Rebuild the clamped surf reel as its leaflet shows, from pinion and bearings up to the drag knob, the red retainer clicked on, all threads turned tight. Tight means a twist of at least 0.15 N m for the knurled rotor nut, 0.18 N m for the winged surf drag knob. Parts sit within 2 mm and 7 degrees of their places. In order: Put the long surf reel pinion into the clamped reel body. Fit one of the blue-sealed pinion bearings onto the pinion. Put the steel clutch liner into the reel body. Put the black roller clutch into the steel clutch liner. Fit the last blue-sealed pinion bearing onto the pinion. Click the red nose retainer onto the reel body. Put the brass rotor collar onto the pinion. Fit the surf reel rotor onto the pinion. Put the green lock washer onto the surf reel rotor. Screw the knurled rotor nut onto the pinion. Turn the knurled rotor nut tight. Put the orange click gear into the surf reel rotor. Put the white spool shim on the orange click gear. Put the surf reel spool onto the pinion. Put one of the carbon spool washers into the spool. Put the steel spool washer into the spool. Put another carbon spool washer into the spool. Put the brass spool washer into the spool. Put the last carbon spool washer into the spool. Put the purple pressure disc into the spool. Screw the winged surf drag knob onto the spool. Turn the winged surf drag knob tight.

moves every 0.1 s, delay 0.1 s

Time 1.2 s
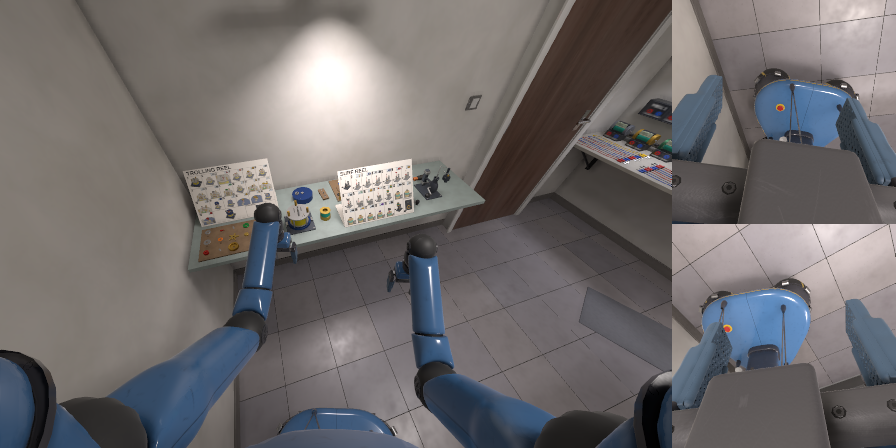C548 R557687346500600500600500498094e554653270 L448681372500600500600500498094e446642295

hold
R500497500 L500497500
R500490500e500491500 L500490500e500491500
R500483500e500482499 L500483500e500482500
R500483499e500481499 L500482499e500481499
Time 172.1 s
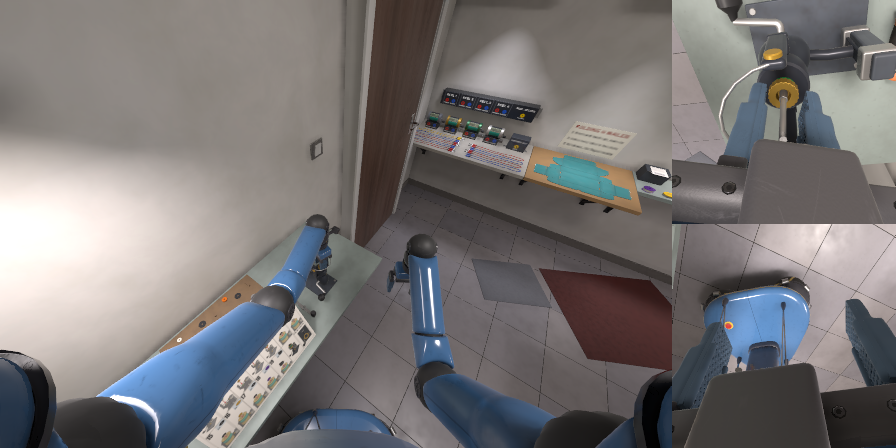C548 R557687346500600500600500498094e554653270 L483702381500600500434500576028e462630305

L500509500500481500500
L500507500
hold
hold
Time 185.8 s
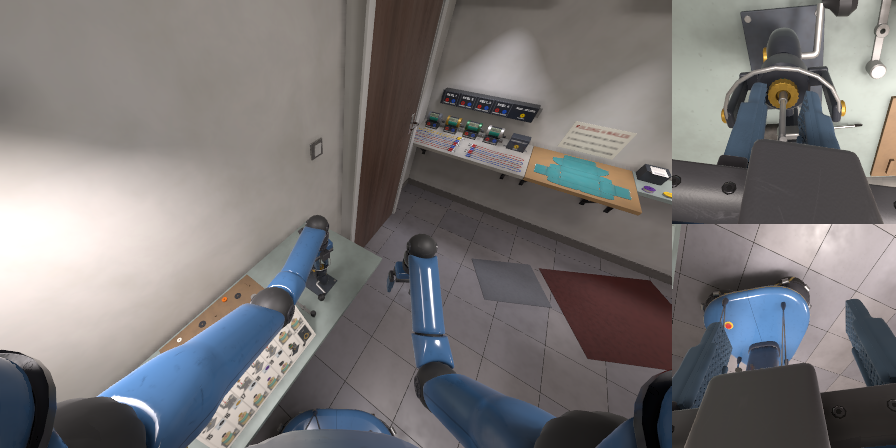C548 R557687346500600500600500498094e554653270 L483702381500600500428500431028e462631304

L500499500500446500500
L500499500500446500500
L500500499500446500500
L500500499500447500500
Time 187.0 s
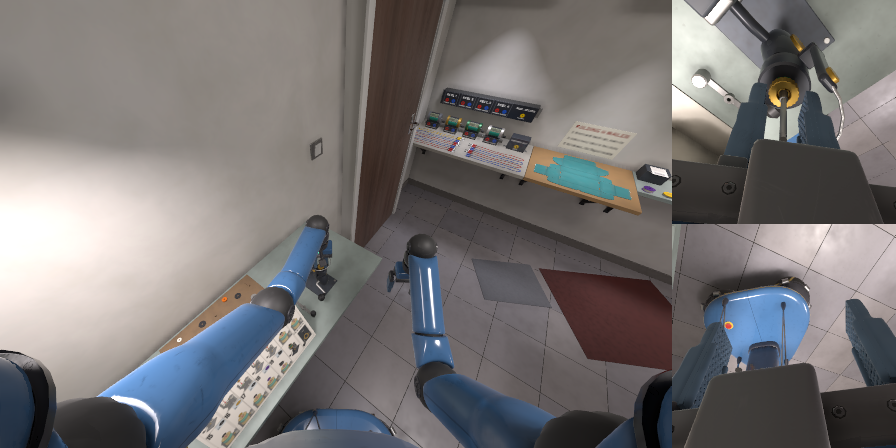C548 R557687346500600500600500498094e554653270 L483702381500600500599500511028e462631305

L500499500500446500500
L500499500500446500500
L500500500500446500500
L500500500500446500500
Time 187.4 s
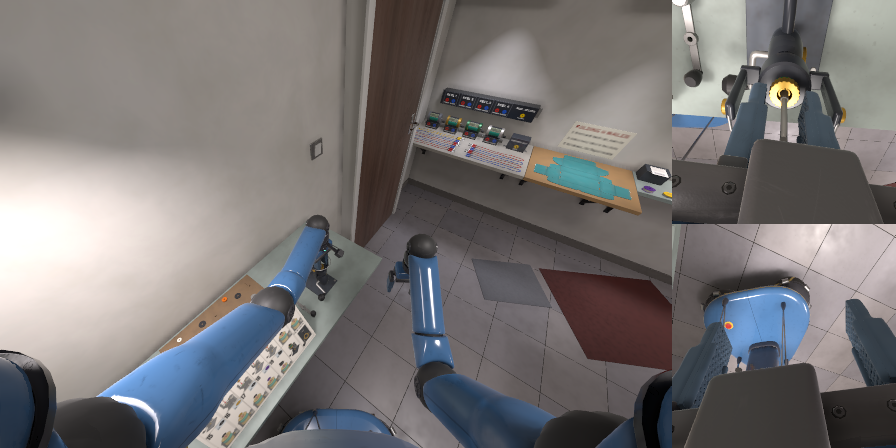C548 R557687346500600500600500498094e554653270 L483702381500600500559500581028e462631305

L500499500500446500500
L500499500500446500500
L500499500500447500500
L500500500500447500500
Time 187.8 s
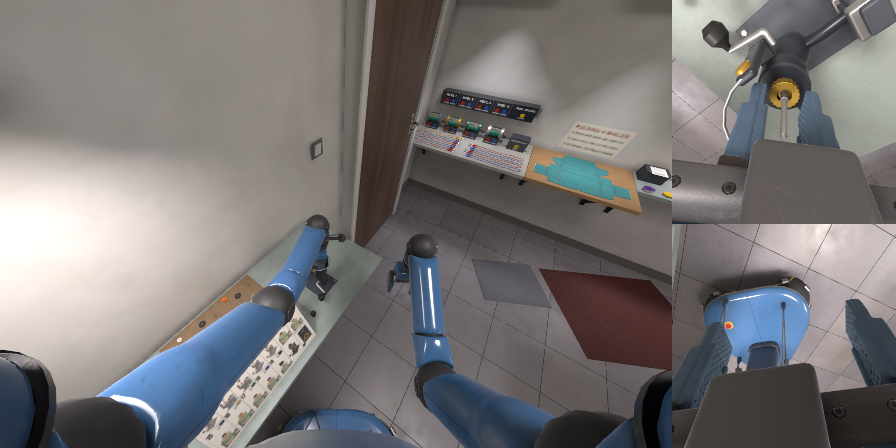C548 R557687346500600500600500498094e554653270 L483702381500600499480501598028e462630305

L500502499501446500500
L500505499501446500500
L500507500500459500500
L500508500500481500500
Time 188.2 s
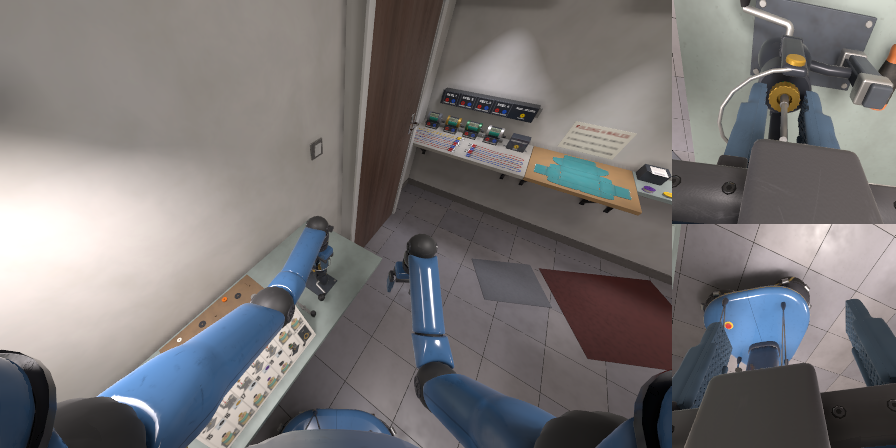C548 R557687346500600500600500498094e554653270 L483704381500600500416500554028e462631305

L500507500500495500500
hold
L500500500
hold
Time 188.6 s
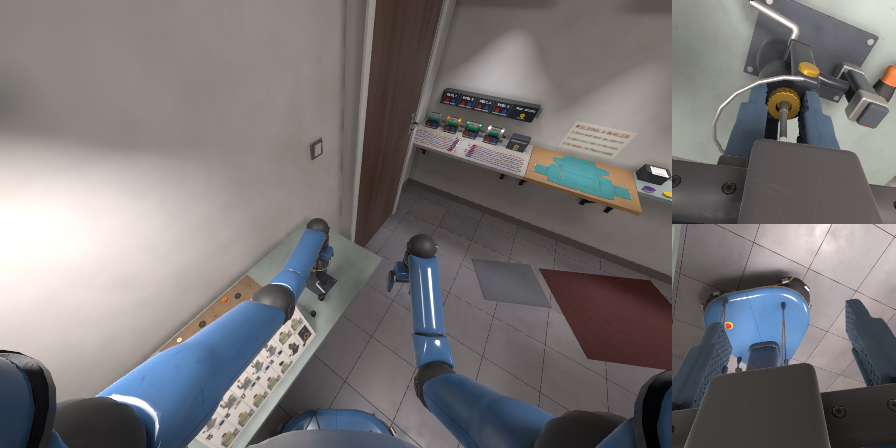C548 R557687346500600500600500498094e554653270 L483706381500600500411500546028e462630306

hold
L500499500500504500487
L500500500500511500500
L500500500500528500500
L500500500500545500500
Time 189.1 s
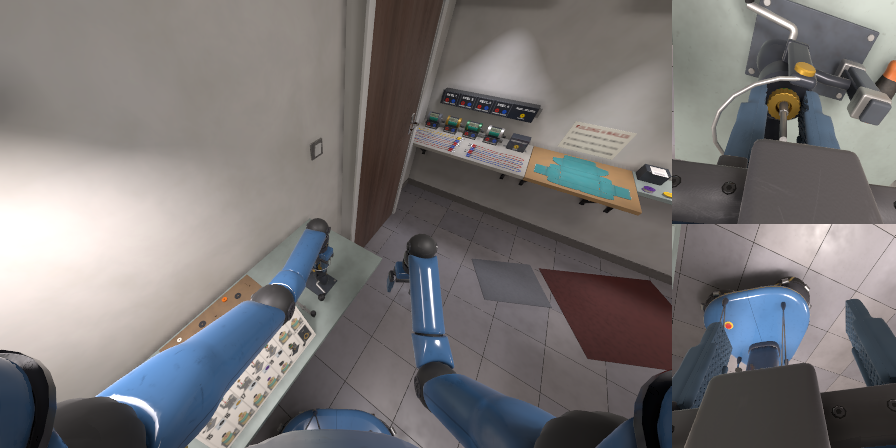C548 R557687346500600500600500498094e554653270 L483706381500600500415500553028e463630306

L500499500500552500500
L500499500500554500500
L500500499500554500500
L500500499500554500500
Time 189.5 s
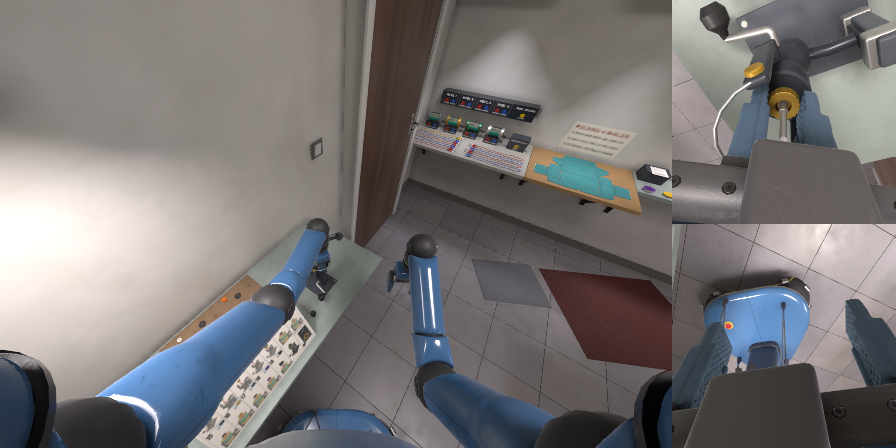C548 R557687346500600500600500498094e554653270 L483706381500600500474500597025e463630306

L500500499500554500500
L500500499500554500500
L500500499500554500500
L500500499500554500500
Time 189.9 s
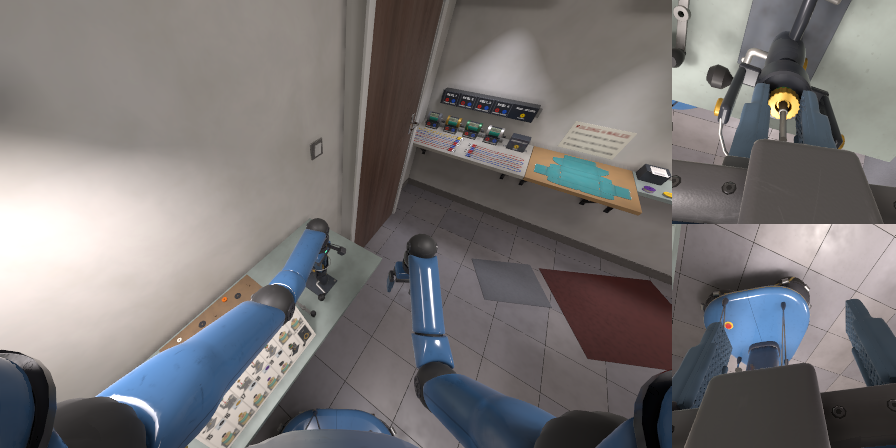C548 R557687346500600500600500498094e554653270 L483706381500600500554500584024e462630305

L500500499500554500500
L500500499500554500500
L500500499500554500500
L500500499500553500500
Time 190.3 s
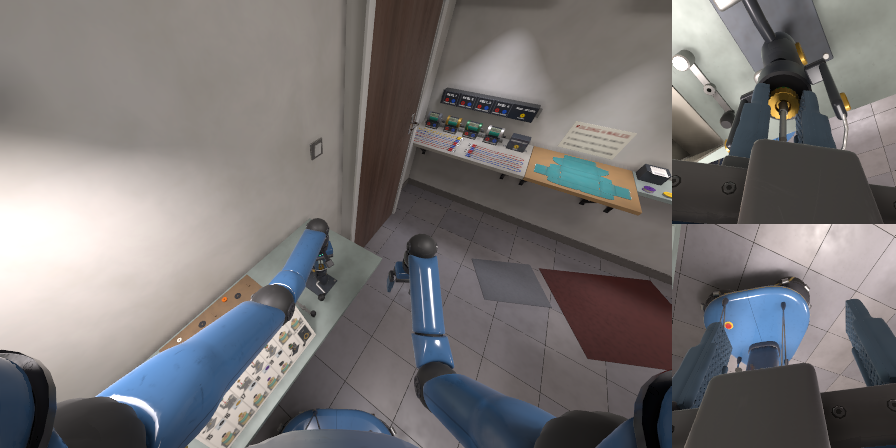C548 R557687346500600500600500498094e554653270 L483706381500600500598500518024e462630305

L500500499500553500500
L500500499500554500500
L500500499500554500500
L500500499500554500500
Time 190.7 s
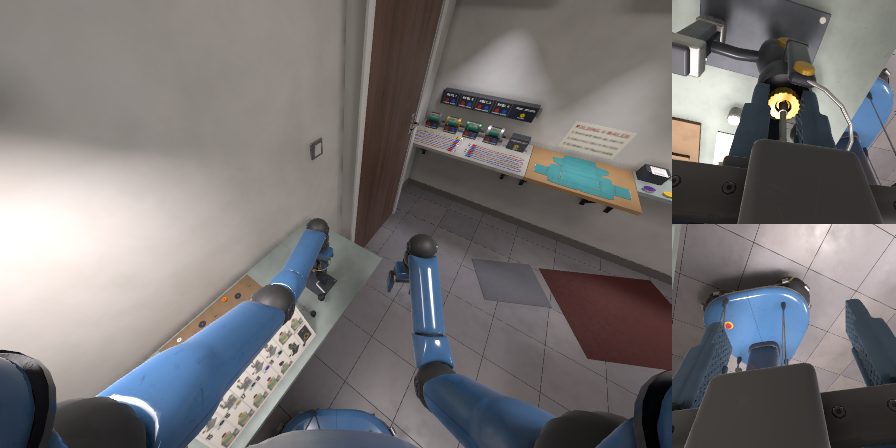C548 R557687346500600500600500498094e554653270 L483706381500600500580500440024e462630306

L500500499500554500500
L500500499500553500500
L500500499500553500500
L500500499500554500500
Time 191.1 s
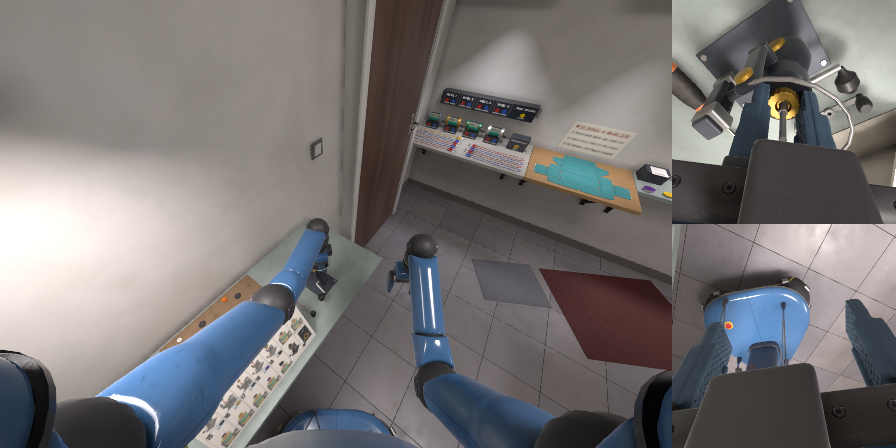C548 R557687346500600500600500498094e554653270 L483706381500600500510500400024e462630306

L500500499500554500500
L500500499500554500500
L500500499500554500500
L500500499500554500500
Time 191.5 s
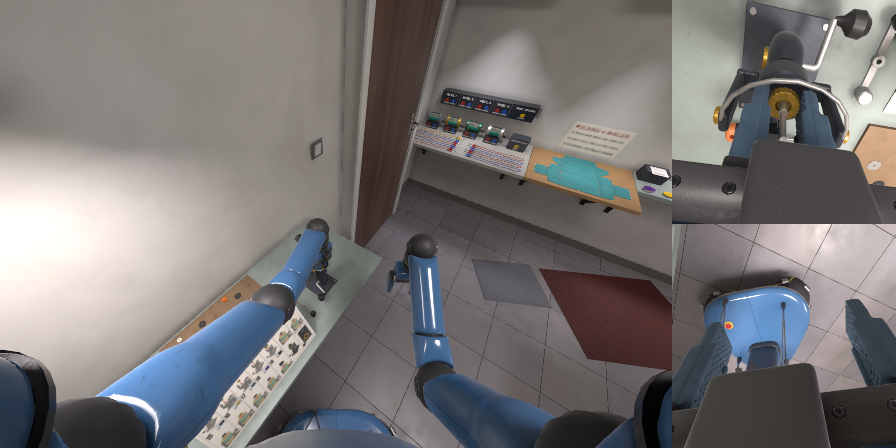C548 R557687346500600500600500498094e554653270 L483706381500600500433500426024e463630306

L500500499500554500500
L500500499500550500500
L500500499500531500500
hold
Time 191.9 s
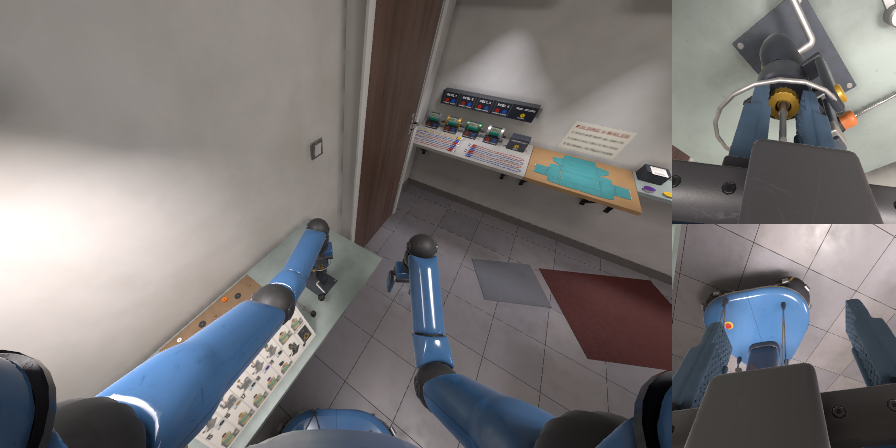C548 R557687346500600500600500498094e554653270 L483706381500600500400500497024e463630306

hold
L500500499500500500500
hold
L500500499500500500510
L500500499500499500504
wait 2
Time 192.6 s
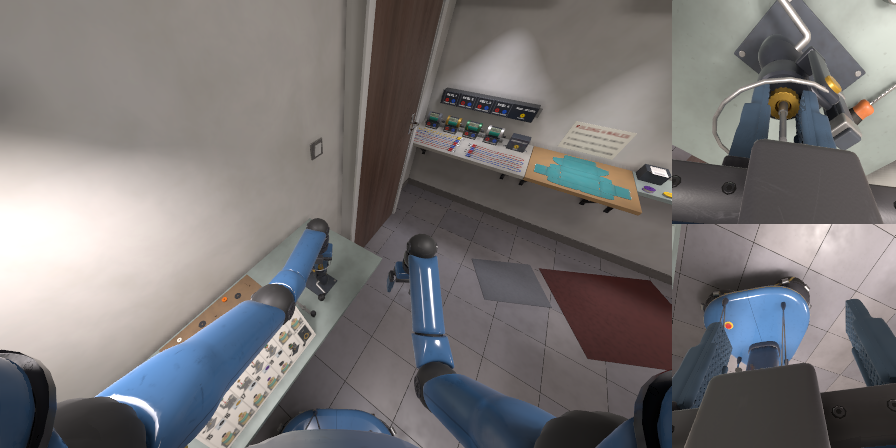C548 R557687346500600500600500498094e554653270 L483706381500600500400500506024e463630306

hold
L500497500
L500493500
L500491500500496500500
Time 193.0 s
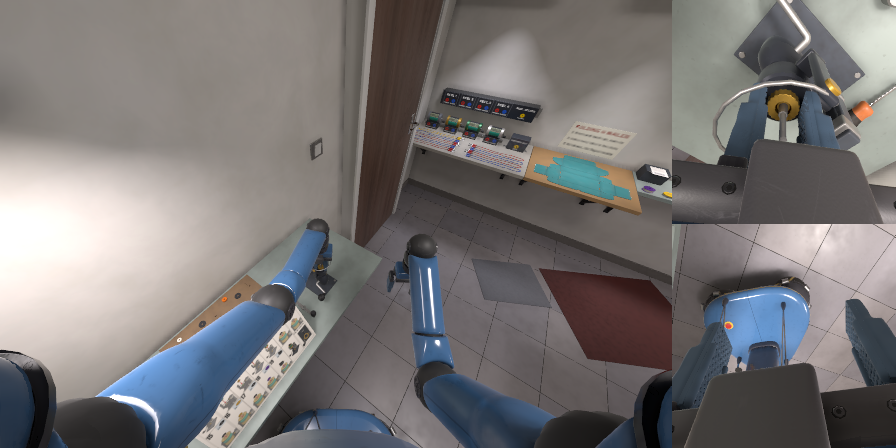C548 R557687346500600500600500498094e554653270 L483706381500600500400500506028e462630306

L500491501500489500500
L500494500500472500500
L500497500500455500500
L500498500500448500500
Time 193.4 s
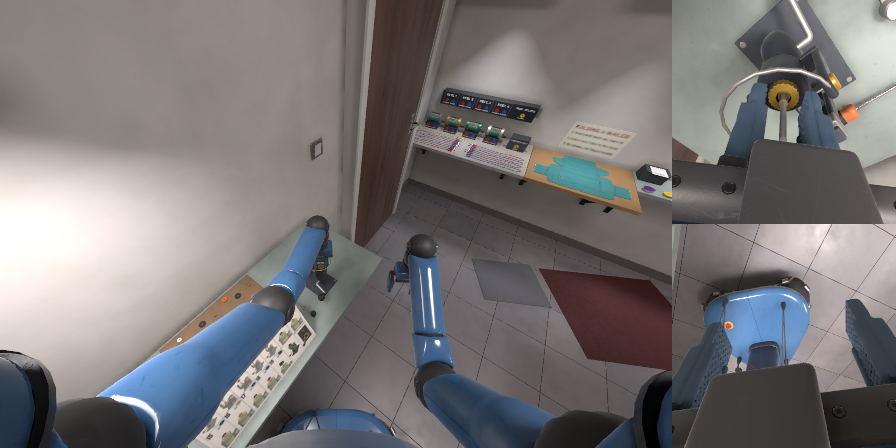C548 R557687346500600500600500498094e554653270 L483703381500600500401500484028e462631305

L500499500500447500500
L500500500500446500500
L500500499500446500500
L500499500500446500500
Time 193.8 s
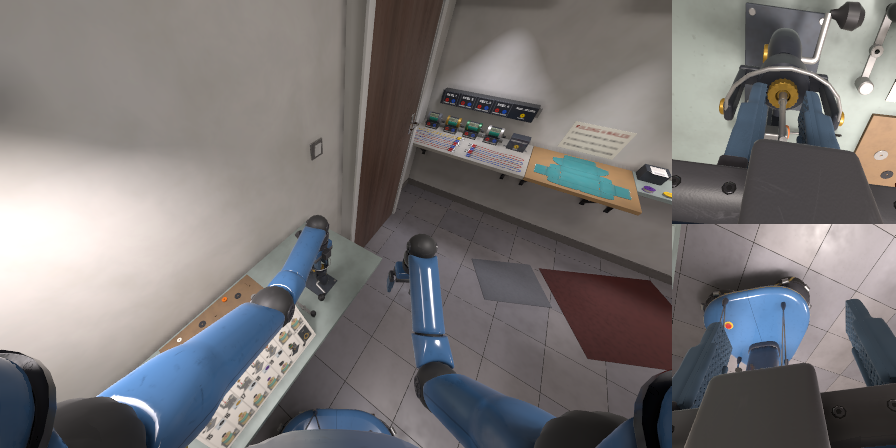C548 R557687346500600500600500498094e554653270 L483702381500600500444500417028e462631305

L500500500500446500500
L500500500500446500500
L500500499500447500500
L500499499500447500500
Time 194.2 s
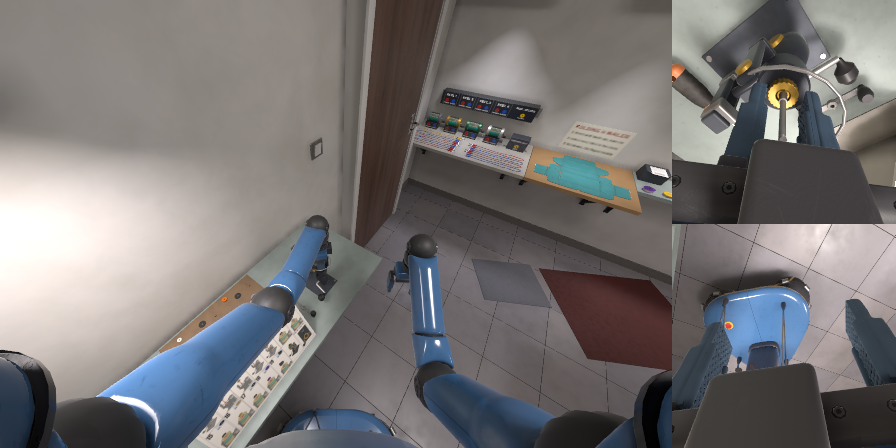C548 R557687346500600500600500498094e554653270 L483702381500600500523500403028e462631305

L500499500500446500500
L500500500500446500500
L500500500500446500500
L500500499500446500500
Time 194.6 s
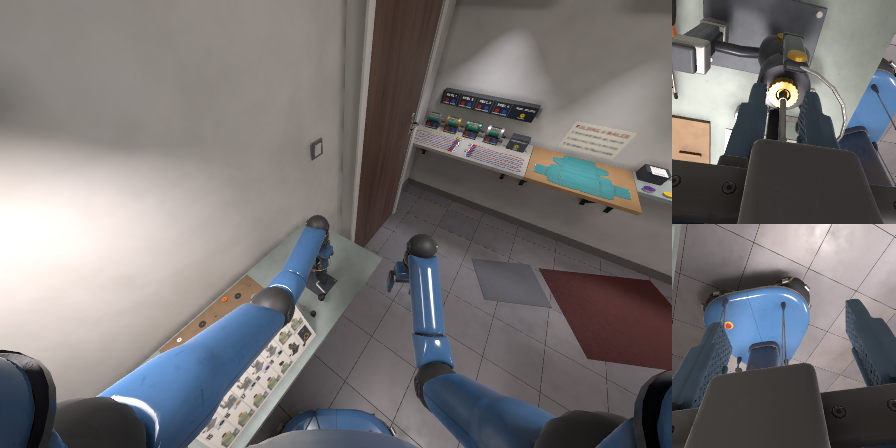C548 R557687346500600500600500498094e554653270 L483702381500600500587500451028e462631305

L500499500500446500500
L500500500500447500500
L500500500500447500500
L500499500500446500500
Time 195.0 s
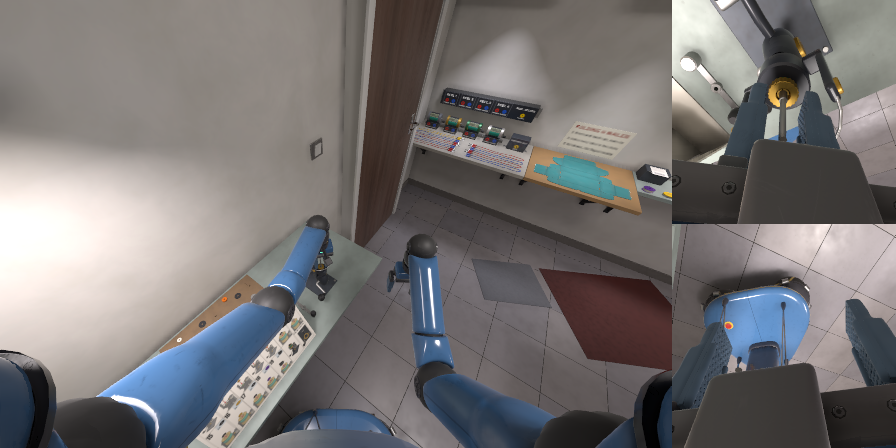C548 R557687346500600500600500498094e554653270 L483702381500600500595500531028e462631305

L500499500500446500500
L500500499500446500500
L500500499500446500500
L500499500500446500500
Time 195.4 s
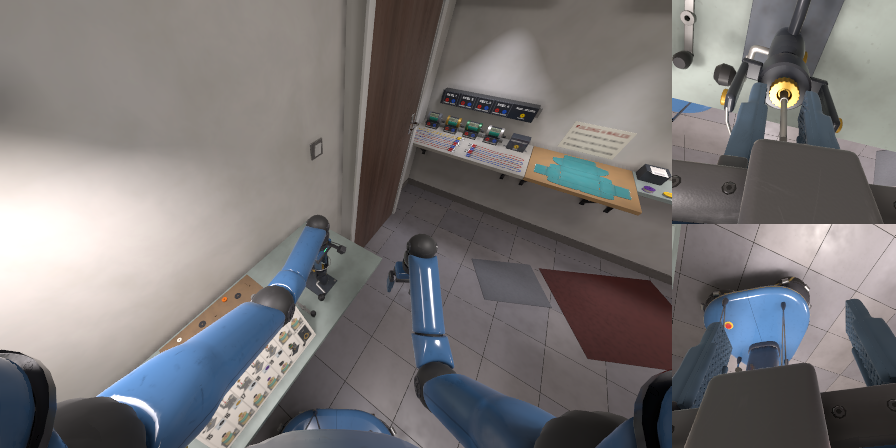C548 R557687346500600500600500498094e554653270 L483702381500600500541501591028e462630305

L500499500501446500500
L500500500501447500500
L500501500500447500500
L500503500500446500500
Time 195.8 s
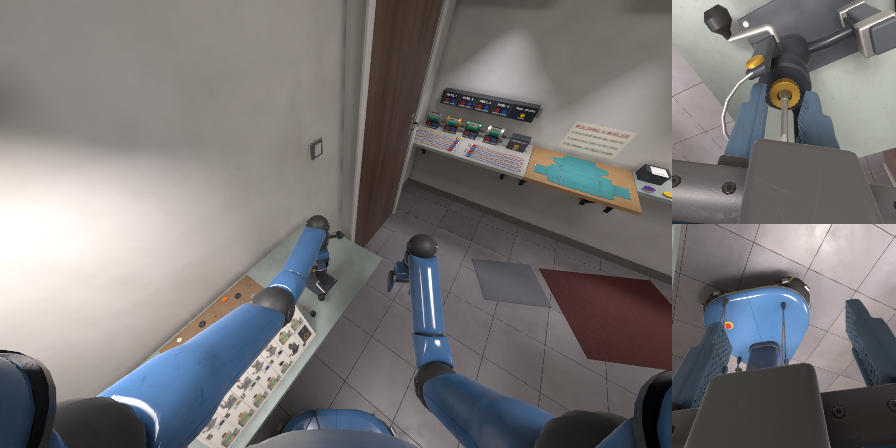C548 R557687346500600500600500498094e554653270 L483702381500600500461500592028e462631305

L500506500500450500500
L500508499500470500500
L500508500500490500500
L500505500
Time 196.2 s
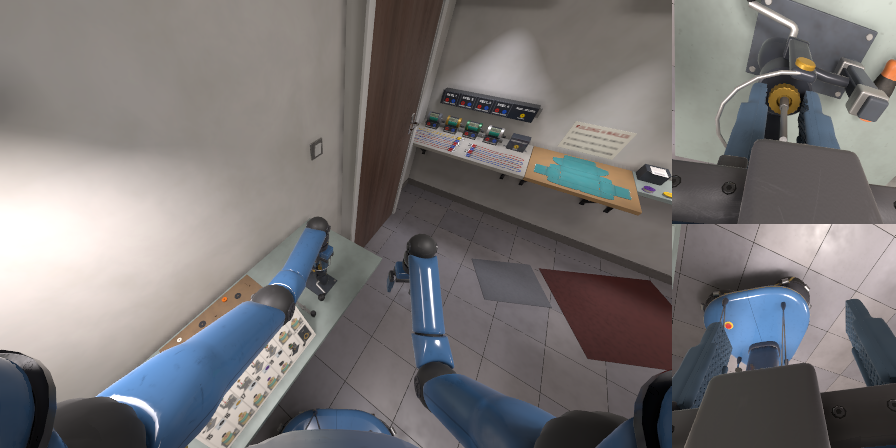C548 R557687346500600500600500498094e554653270 L483705381500600500412500547028e462630305

L500501500
hold
hold
L500499500500504500487
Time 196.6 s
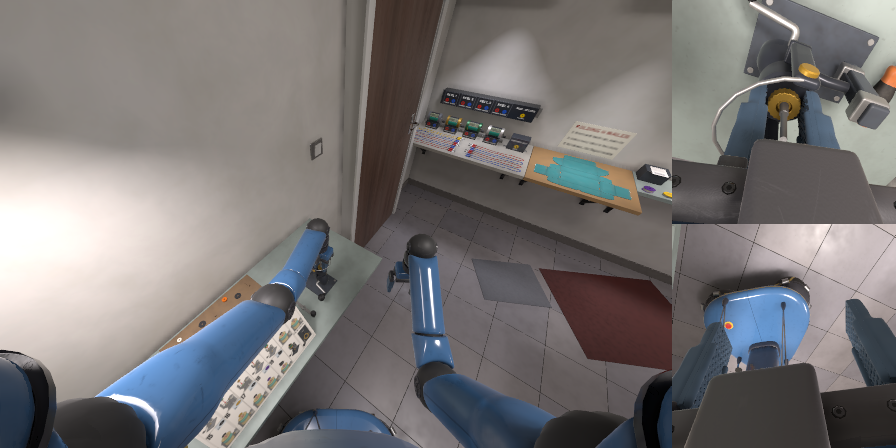C548 R557687346500600500600500498094e554653270 L483706381500600500411500546028e463629306

L500500500500511500500
L500500500500529500500
L500500500500546500500
L500499500500553500500
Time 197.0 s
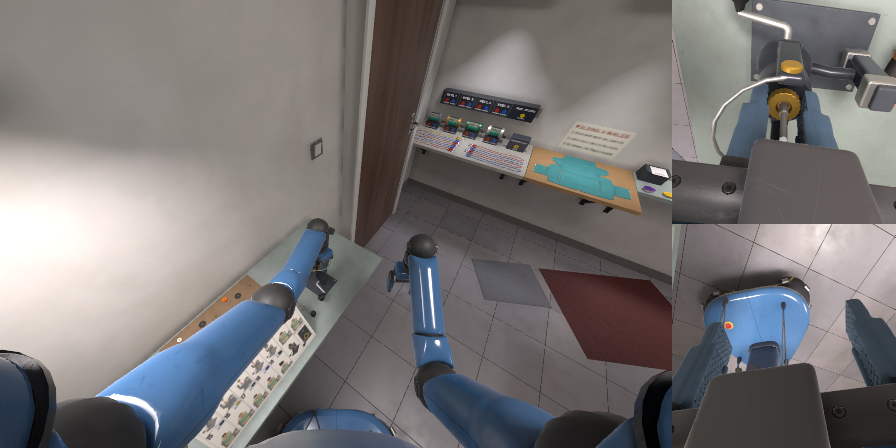C548 R557687346500600500600500498094e554653270 L483706381500600500431500572025e463629306

L501499499500555500500
L501499499500556499500
L501499499500556499500
L501499499500555500500
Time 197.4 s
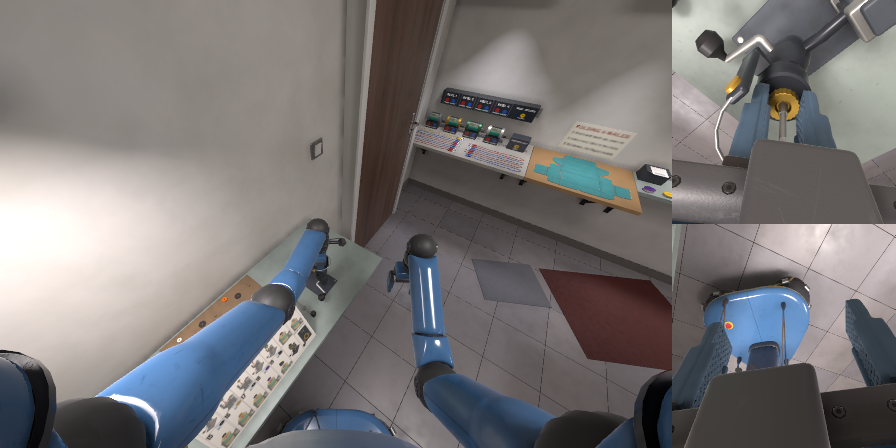C548 R557687346500600500600500498094e554653270 L483706381500600500508500600024e463630306

L501499499500555500500
L501499499500556500500
L501499499500556500500
L501499498500555500500
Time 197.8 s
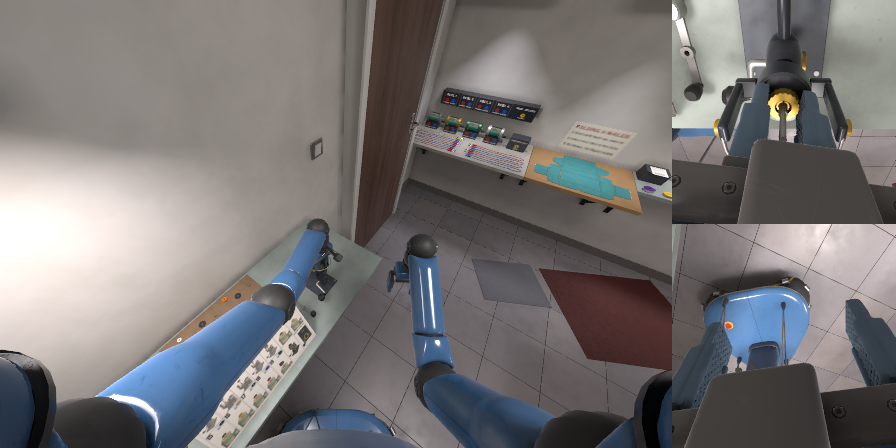C548 R557687346500600500600500498094e554653270 L483707381500600500580500559024e463630306

L501499498500555500500
L500499498499555500500
L500499498499555500500
L500499498500555500500
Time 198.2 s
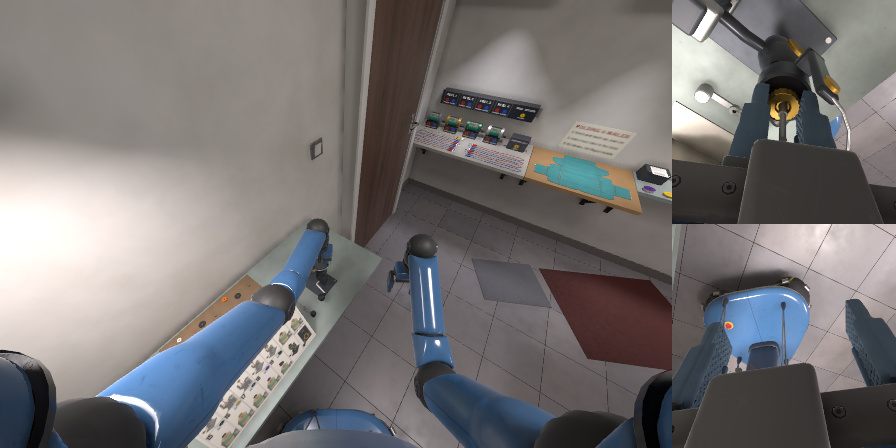C548 R557687346500600500600500498094e554653270 L483707381500600500598500479024e463630305

L500499498500556500500
L500499498500556501500
L500499499500556501500
L500499499500555500500
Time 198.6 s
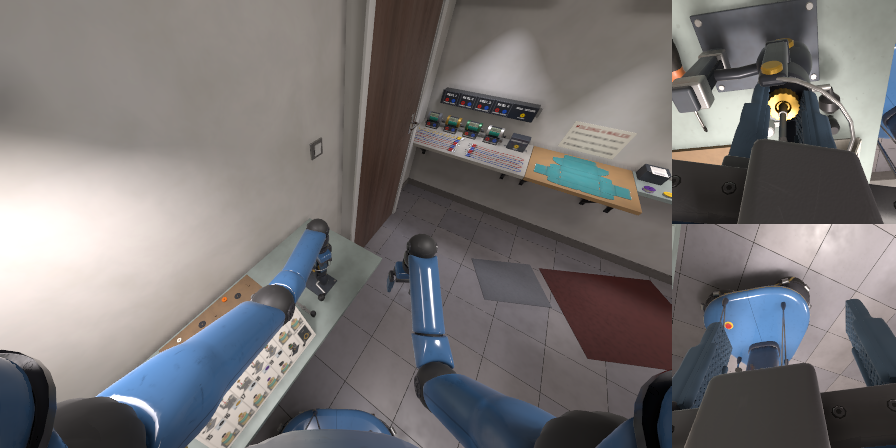C548 R557687346500600500600500498094e554653270 L483707381500600500548500412024e463630305

L500499499500555500500
L500499499500556500500
L500499499500557500500
L500500499500556500500
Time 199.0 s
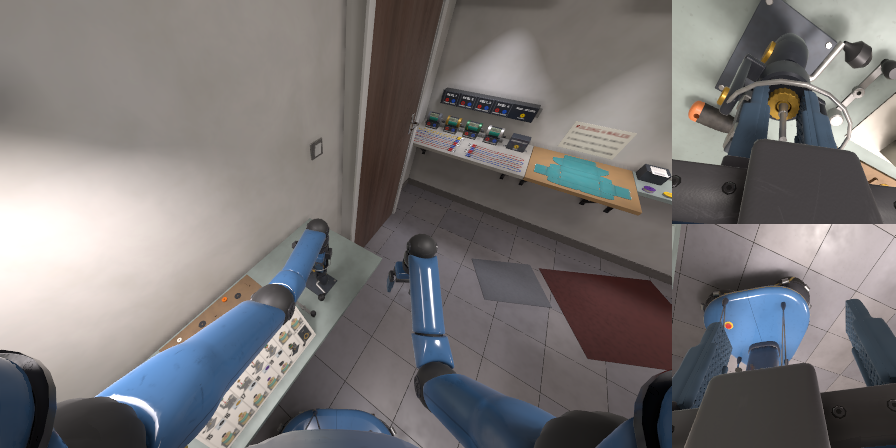C548 R557687346500600500600500498094e554653270 L483707381500600500467500406025e463630306

L500500499500553500500
L500500499500533500500
L500499499500512500500
hold
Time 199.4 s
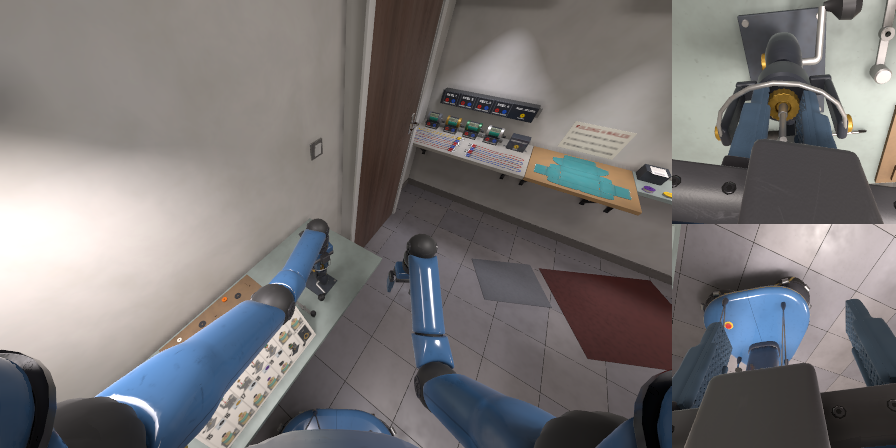C548 R557687346500600500600500498094e554653270 L483707381500600500420500440024e462630306

hold
L500499500500501500510
L500499500500501500503
hold
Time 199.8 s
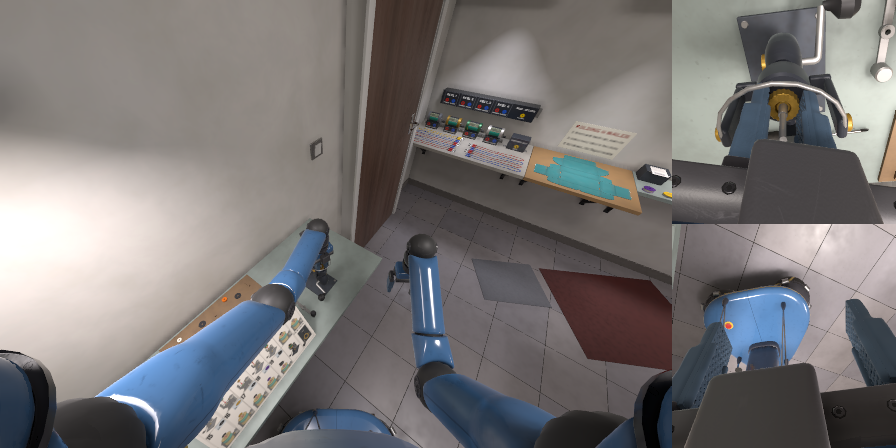C548 R557687346500600500600500498094e554653270 L484707381500600500419500441024e463630306

hold
hold
hold
hold
hold
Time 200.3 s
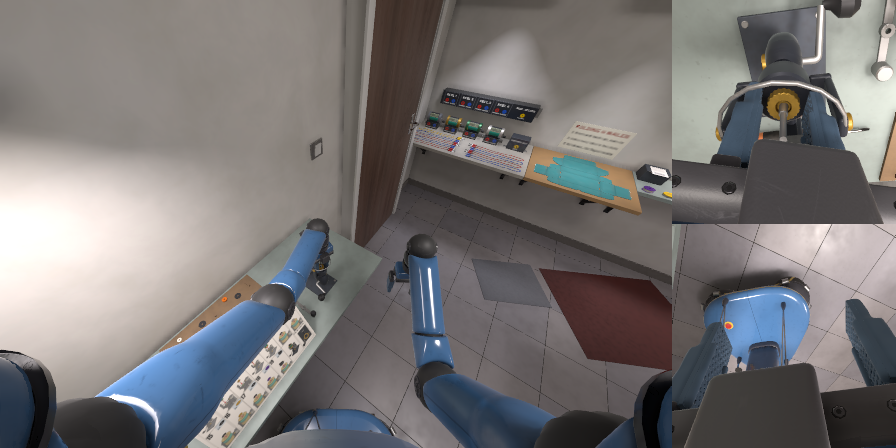C548 R557687346500600500600500498094e554653270 L484706381500600500419500442034e463630306

hold
hold
hold
L499494500
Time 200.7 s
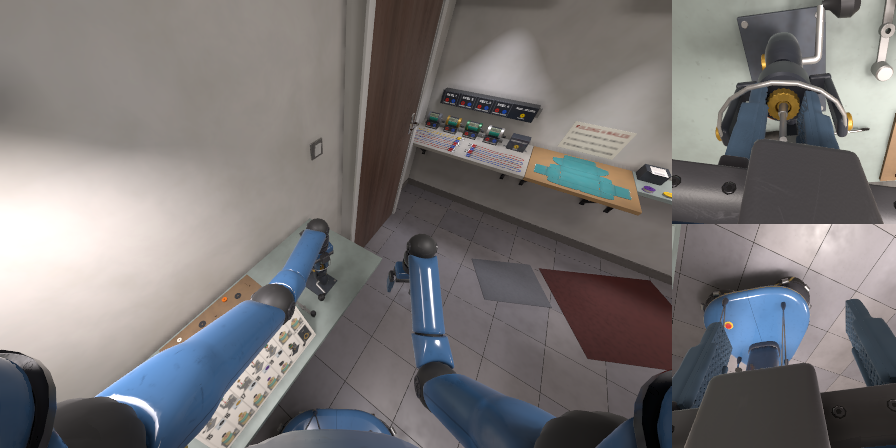C548 R557687346500600500600500498094e554653270 L484706381500600500419500442027e463630306

L499487499
L500476500
L501466500
L500463499
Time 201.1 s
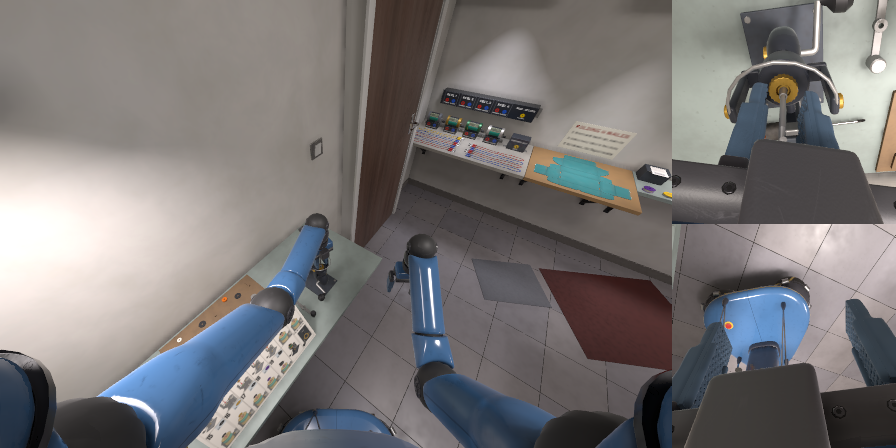C548 R557687346500600500600500498094e554653270 L483698381500600500419500442027e462631304

L498467499
L488477497500497500500
L477487494500491500500
L464497491500479500500
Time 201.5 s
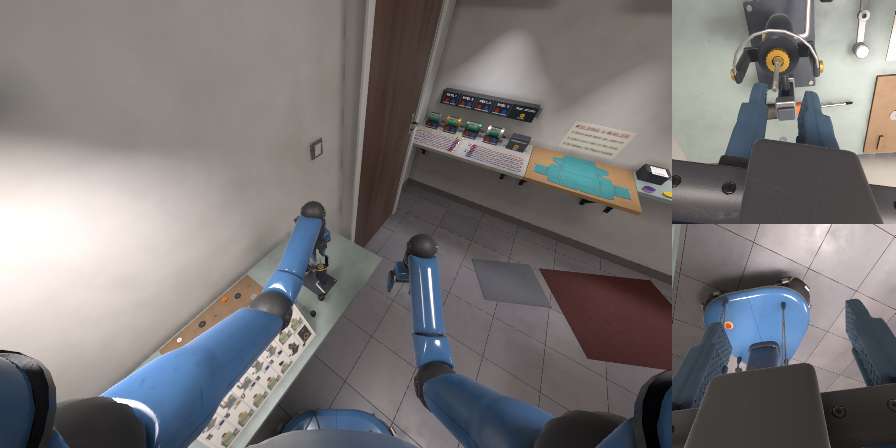C548 R557687346500600500600500498094e554653270 L480686380500600500421501439027e460633303

L455503489500466500500
L453507488499457500500
L454509488499453500500
L456512489500452501500
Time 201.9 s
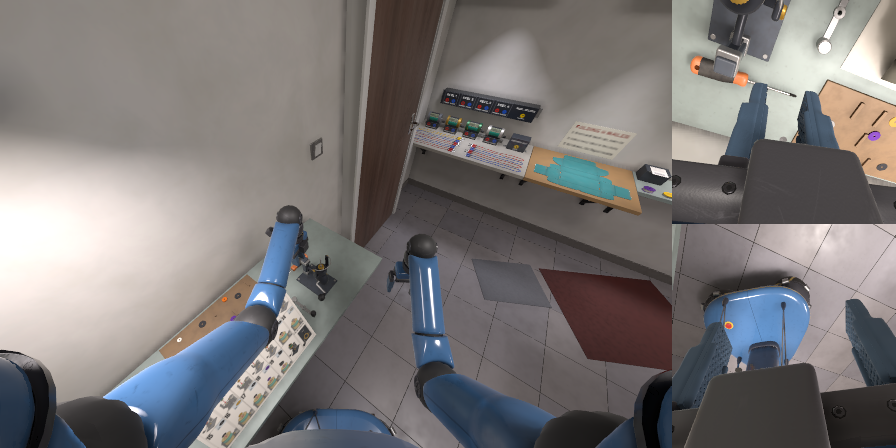C548 R557687346500600500600500498094e554653270 L461687375501600500465500406027e453639297

L457514489500451501500
L457514488500451500500
L456514487500451500500
L456514486500451500500
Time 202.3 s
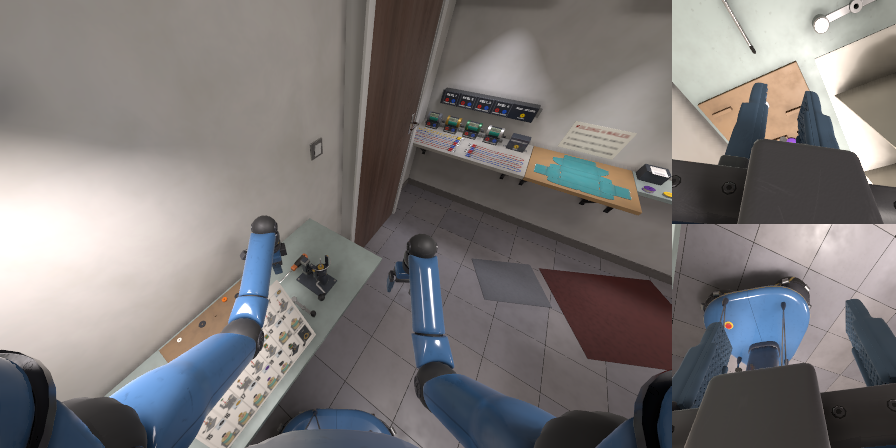C548 R557687346500600500600500498094e554653270 L441694370500600500539500408027e444644291

L458513485500451500500
L459512482500451500500
L459512481500451500500
L459512480499452500500
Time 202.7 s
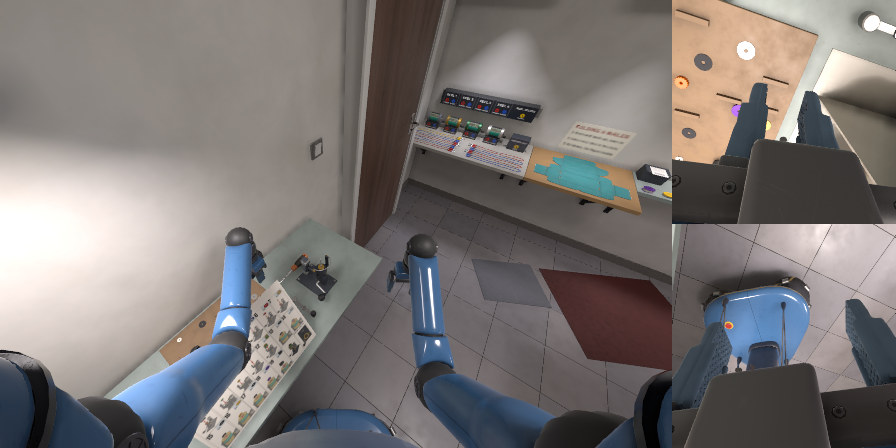C548 R557687346500600500600500498094e554653270 L422700363500600500592500460027e438647285

L459512480499452501500
L460512478500452501500
L460512477500451500500
L460513477500452500500
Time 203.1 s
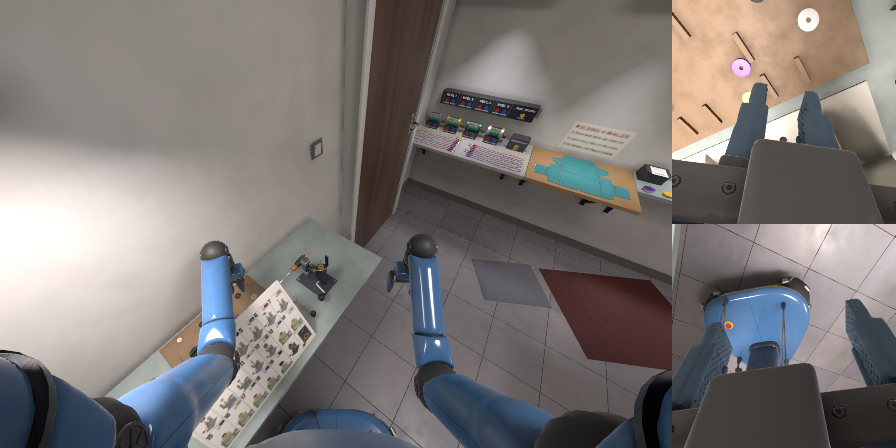C548 R557687346500600500600500498094e554653270 L404705353500600500594500533027e432649279

L460515477500457501500
L464518479500470501500
L472519483500483500500
L483517490500492500500
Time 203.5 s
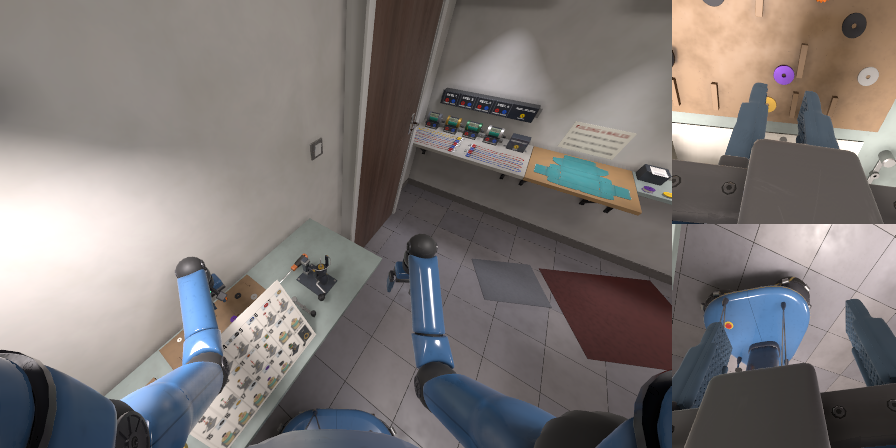C548 R557687346500600500600500498094e554653270 L387713344500600500563500578027e427650275

L493512496
L498506499
hold
hold
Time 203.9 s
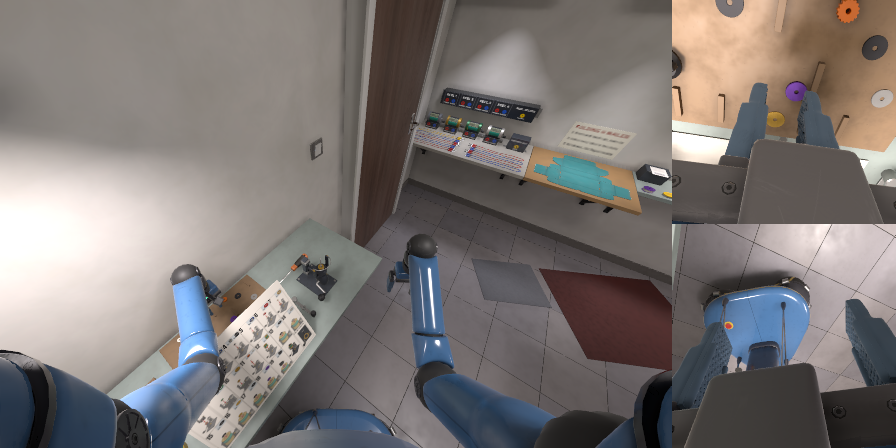C548 R557687346500600500600500498094e554653270 L384717342500600500559500581027e425650274

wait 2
B502500500
B508501500
B516501499
B522501498
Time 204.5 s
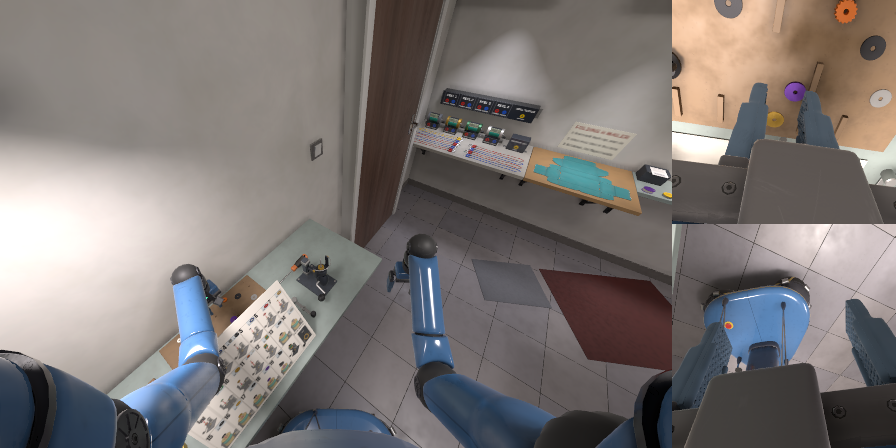C547 R557686347500600500600500498094e554653271 L384717343500600500559500581027e425650275

L500502503 B525501498
B524502499
B520502499
B512501499
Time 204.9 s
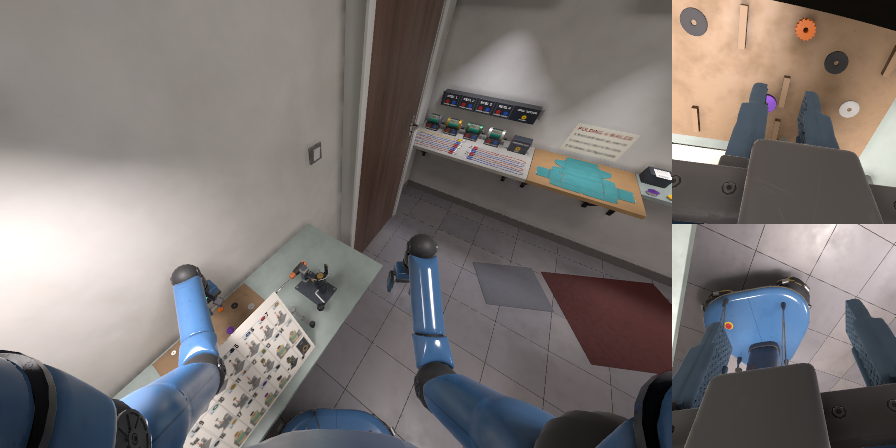C548 R557687346500600500600500498094e554653269 L384717342500600500559500581027e425650273

hold
hold
hold
hold
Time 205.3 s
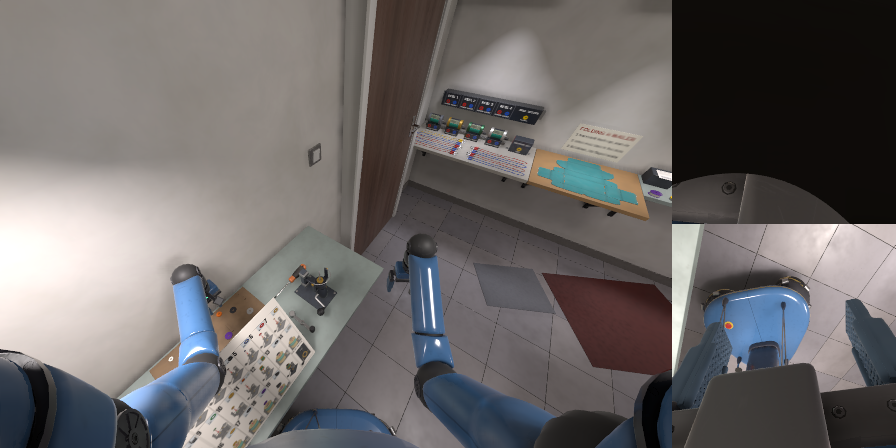C548 R557687346500600500600500498094e554653270 L384717342500600500559500581027e425650274

hold
hold
L499505502 B500500500
L498508501
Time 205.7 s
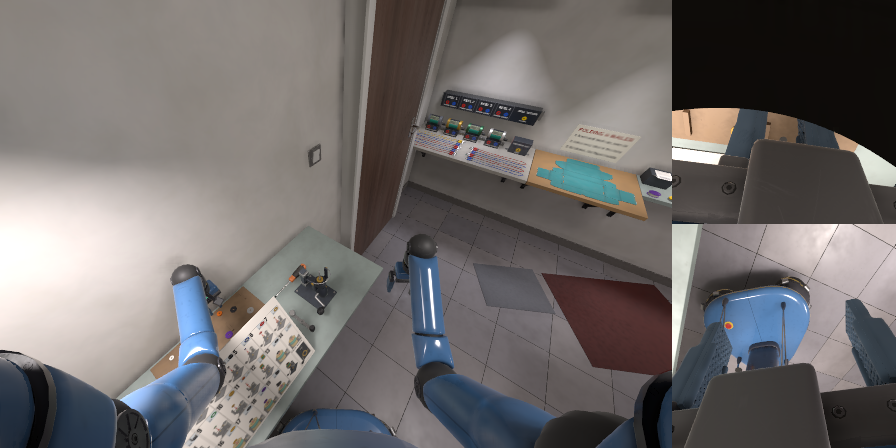C548 R557687346500600500600500498094e554653270 L384717342500600500559500581027e425650274

L497514500
L496520502
L495524504
L495524505
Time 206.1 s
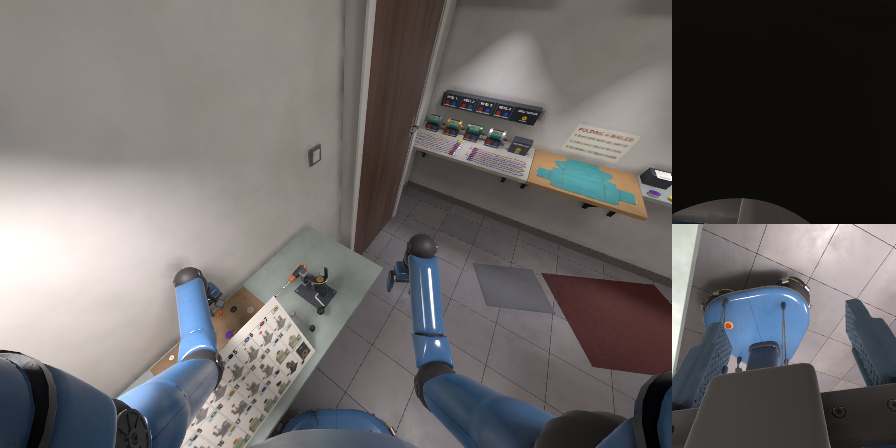C548 R557686346500600500600500498094e554653271 L383724343500600500559500581027e423649277

L496518504
L498510502
L499504500
hold
